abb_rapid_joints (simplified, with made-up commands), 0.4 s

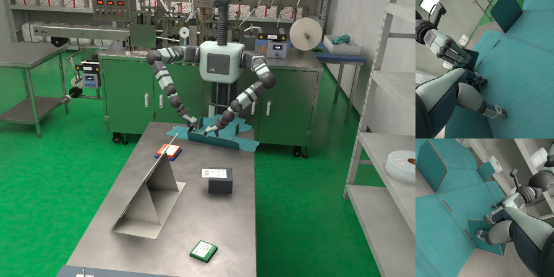R joints 99 29 41 100 11 -16 -110, 423 -72 850, 1 0 -100, -6 100 0, 0, tips 14 34 104, 16 45 105, 4 42 104, -11 40 101. L joints 85 29 56 91 20 -14 -117, 438 50 814, 0 -3 -100, 1 100 -3, 69, tips 16 5 105, 18 -76 107, 3 -79 105, -11 -84 102. Torso joints 786. Base. Camera 2410 543 1814, -87 -23 -44, -27 96 3
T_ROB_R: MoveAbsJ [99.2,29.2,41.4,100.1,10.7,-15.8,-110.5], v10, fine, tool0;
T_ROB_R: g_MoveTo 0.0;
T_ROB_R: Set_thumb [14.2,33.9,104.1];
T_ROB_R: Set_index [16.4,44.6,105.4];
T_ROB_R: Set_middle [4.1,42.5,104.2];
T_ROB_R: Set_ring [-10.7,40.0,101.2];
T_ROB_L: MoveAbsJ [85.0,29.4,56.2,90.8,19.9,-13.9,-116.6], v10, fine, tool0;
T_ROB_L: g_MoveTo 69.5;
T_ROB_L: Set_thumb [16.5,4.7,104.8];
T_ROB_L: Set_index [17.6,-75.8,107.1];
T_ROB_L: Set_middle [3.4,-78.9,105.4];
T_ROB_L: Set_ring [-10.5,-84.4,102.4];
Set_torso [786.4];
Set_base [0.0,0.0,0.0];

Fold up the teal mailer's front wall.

T_ROB_R: MoveAbsJ [95.8,27.8,40.6,96.4,9.4,-16.1,-111.5], v60, fine, tool0;
T_ROB_R: Set_thumb [12.3,47.2,99.0];
T_ROB_R: Set_index [17.1,36.1,101.8];
T_ROB_R: Set_middle [4.2,38.5,102.9];
T_ROB_R: Set_ring [-9.7,39.2,101.1];
T_ROB_L: MoveAbsJ [82.8,29.3,55.9,88.5,18.1,-15.4,-118.2], v30, fine, tool0;
T_ROB_L: g_MoveTo 71.9;
T_ROB_L: Set_thumb [12.4,2.1,104.6];
T_ROB_L: Set_index [17.6,-81.8,106.0];
T_ROB_L: Set_middle [3.4,-83.4,105.5];
T_ROB_L: Set_ring [-10.5,-83.7,102.4];
Set_torso [785.0];
Set_base [0.2,-0.1,0.0];
